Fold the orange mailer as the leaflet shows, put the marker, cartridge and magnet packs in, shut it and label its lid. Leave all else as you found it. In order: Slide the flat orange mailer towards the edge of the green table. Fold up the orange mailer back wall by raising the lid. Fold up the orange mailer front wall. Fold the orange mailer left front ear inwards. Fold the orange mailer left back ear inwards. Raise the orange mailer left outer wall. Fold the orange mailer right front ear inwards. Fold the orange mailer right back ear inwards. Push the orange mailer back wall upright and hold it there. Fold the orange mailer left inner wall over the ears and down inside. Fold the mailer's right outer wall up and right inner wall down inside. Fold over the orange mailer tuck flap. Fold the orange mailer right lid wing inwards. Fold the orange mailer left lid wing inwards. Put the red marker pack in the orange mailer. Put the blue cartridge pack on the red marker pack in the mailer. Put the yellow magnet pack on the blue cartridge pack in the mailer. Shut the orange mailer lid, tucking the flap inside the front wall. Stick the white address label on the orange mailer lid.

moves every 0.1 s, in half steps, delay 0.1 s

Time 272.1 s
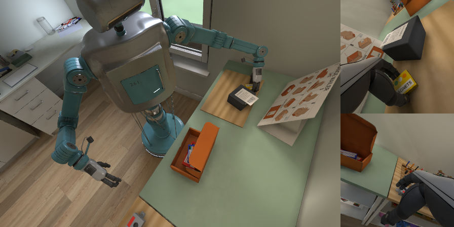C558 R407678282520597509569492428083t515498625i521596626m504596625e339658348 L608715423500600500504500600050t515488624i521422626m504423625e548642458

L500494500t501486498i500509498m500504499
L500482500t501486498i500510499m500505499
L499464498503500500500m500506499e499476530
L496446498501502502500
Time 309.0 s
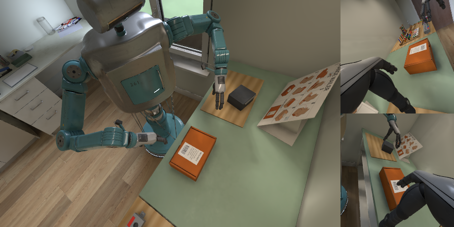C558 R454671314499599510599500513096t515488623i521602626m504607625e364647314 L538677374490598481495519598096t515512623i521395624m505394626e541628479

hold
hold
L498500501
hold
hold
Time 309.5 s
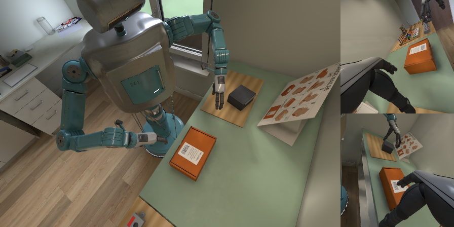C558 R454671314499599511599500514096t515488623i521602626m504607625e364647314 L537677374490598481496519598096t515512623i521395624m505394626e541628479

hold
hold
hold
hold
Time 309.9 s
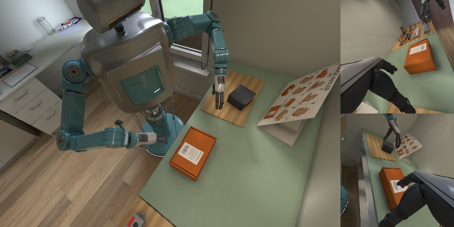C558 R454671314499599510599500514096t515488623i521602626m504607625e365647314 L537677374490598481496519598096t515512623i521395624m505394626e540628479

hold
hold
hold
hold
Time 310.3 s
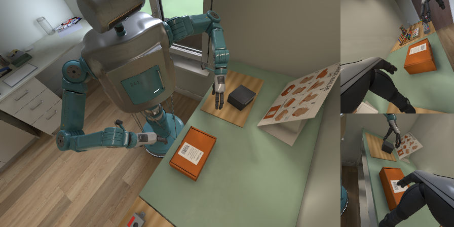C558 R454671314499599510599500514096t515488623i521602626m504607625e365647314 L537677374490598481496519598096t515512623i521395624m505394626e540628479

done
